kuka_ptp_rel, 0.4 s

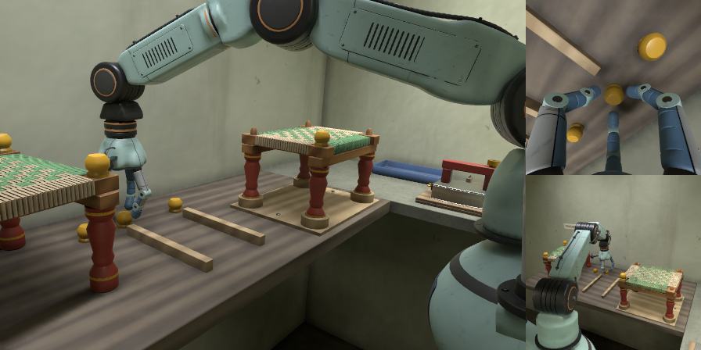R joints -25 58 50 -4 64 9, 590 288 39, 0 0 -100, 95 31 0, 44, tips 0 -30 146, 26 15 146, -26 15 146. Torso joints 252. Base. Camera -147 621 322, 69 -68 -25, -69 -72 5

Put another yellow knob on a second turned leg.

PTP_REL {A1 0.07, A2 0.98, A3 -0.24, A4 -0.02, A5 -0.74, A6 -0.01}
GRIP(23.3)
SET_thumb({thumb_x 0.0, thumb_y 8.0, thumb_z -1.9})
SET_index({index_x -8.2, index_y -5.6, index_z -2.7})
SET_middle({middle_x 8.3, middle_y -4.3, middle_z -1.7})
